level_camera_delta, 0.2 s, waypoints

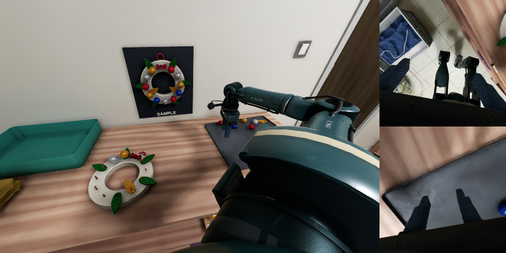R 176 409 540, -1 100 0, -6 0 100, 46. L -387 159 -33, 0 100 0, 64 0 77, 110. Base. Head -50 35. Camera 505, 0 57 82, 100 0 0

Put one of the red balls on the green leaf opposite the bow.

R556500514500500500500 L500500500 B500500500
